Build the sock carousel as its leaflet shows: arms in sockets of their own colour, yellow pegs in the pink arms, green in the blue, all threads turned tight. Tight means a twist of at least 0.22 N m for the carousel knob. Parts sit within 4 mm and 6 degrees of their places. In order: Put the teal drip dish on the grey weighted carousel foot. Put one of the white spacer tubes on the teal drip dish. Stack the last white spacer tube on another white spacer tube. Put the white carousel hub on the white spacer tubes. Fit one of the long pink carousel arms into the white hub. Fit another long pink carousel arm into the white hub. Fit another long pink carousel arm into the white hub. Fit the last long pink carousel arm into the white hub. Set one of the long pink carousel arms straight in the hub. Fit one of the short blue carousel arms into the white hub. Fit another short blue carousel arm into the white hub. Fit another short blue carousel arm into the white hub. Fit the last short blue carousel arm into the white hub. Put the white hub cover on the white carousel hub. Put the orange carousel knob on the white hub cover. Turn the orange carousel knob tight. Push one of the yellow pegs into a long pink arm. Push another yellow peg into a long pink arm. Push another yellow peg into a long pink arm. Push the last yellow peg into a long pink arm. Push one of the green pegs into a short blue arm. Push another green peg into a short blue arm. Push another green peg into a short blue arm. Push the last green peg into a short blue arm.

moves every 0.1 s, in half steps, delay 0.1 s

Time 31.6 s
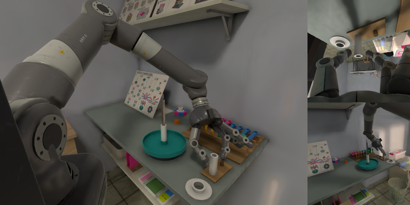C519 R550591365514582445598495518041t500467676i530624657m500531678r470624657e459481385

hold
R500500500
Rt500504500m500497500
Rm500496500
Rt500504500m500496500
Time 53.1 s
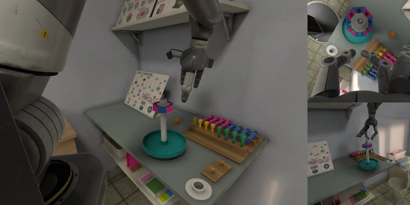C519 R532547399485598510526494596016t500479675i530622660m500518677r470622659e487444319

R552558575501458464500
R554558583503458468500
R558556587505460474500
R560554589508462480500
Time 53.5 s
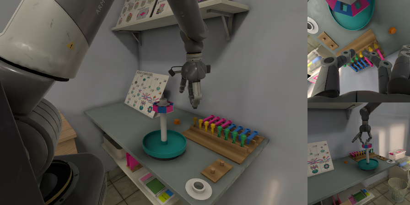C519 R545559415508599508494492599019t500478675i530622659m500520678r470625657e495451330

R560554591508462482500
R558554591508464484500
R558558591510464486500
R558562589510464488500
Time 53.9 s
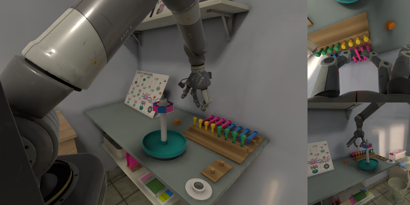C519 R558571435516597516465491593019t500478675i530622659m500520678r470625657e506465342

R556564583512466488500
R548562573512470488500
R537556559512474490500e534572521
R525542541510480492500
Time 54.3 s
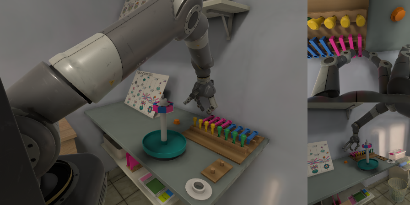C519 R570584453519595526442490581019t500478675i530622659m500520678r470625657e515484353

R517528526508488494500
R506514512
hold
hold
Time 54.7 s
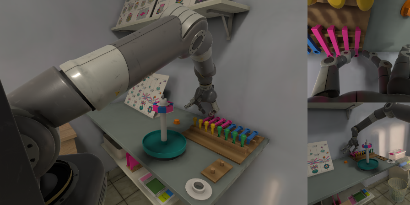C519 R574591460520593532433489574019t500478675i530622659m500520678r470625657e519492355

hold
R500510502
R502518504502500498500
R500522502
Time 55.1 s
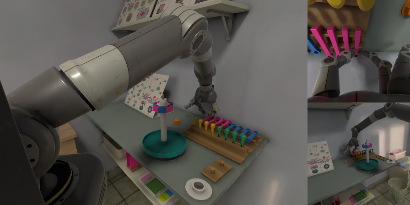C519 R575593460520592533433488574019t500478676i530622659m500520678r470625657e519493355

R498520500
R498512502
R496504506
R490500512
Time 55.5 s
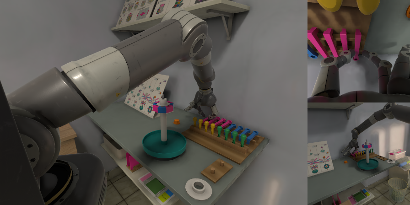C519 R574596460521592533433488573019t500478676i530622659m500520678r470625657e519494356

R488500514
R490502510
R496504502
R502508498
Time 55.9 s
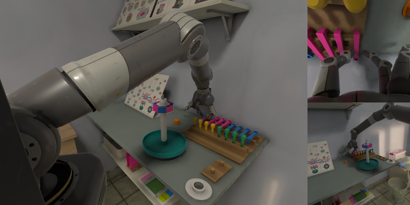C519 R572596463521592533433488573019t500478676i530622659m500520678r470625657e518495357

R504514496
R502516498
R500512498
hold
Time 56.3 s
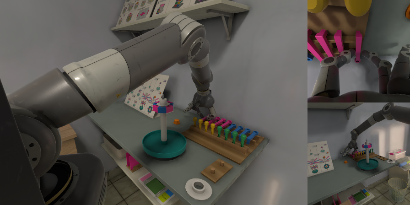C519 R573599462521592533433488574019t500478675i530622659m500520678r470625657e519496358

hold
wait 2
R500500500t500503500i500503497m500497500
R500502500t500504500m500496500
Rt500504500
